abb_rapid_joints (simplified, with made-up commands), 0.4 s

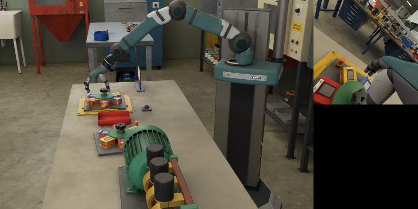R joints 71 57 72 14 0, 308 -672 85, 0 0 -100, 33 -94 0, 89, tips 7 -10 122, 21 94 125, 4 94 125. Torso joints 635. Base. Camera 1955 344 681, -87 -36 -33, -38 92 -1
MoveAbsJ [70.9,57.5,72.0,13.6,-0.3], v10, fine, tool0;
g_MoveTo 89.1;
Set_thumb [6.8,-9.9,122.1];
Set_index [21.3,94.0,125.3];
Set_middle [3.6,94.4,125.1];
Set_torso [634.8];
Set_base [0.0,0.0,0.0];

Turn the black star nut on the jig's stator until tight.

MoveAbsJ [71.1,62.5,61.8,18.7,-0.1], v150, fine, tool0;
g_MoveTo 81.4;
Set_thumb [19.6,-1.4,124.2];
Set_index [21.3,93.9,125.1];
Set_middle [3.7,94.6,125.1];
Set_base [0.3,0.0,0.1];
